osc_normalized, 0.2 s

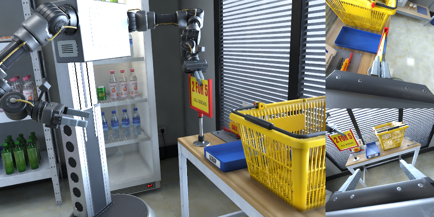R 371 -447 273, 73 61 -30, 64 -77 2, 110. L 555 122 302, 51 -46 -73, -68 -73 -1, 2. Base. Camera 1030 -1081 505, -48 84 -24, 87 48 -6

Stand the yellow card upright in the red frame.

[0.000, 0.000, 0.000, 0.000, 0.000, 0.000, -1.00, 0.001, 0.006, -0.018, 0.000, 0.000, 0.000, 1.00, 0.000, 0.000, 0.000]
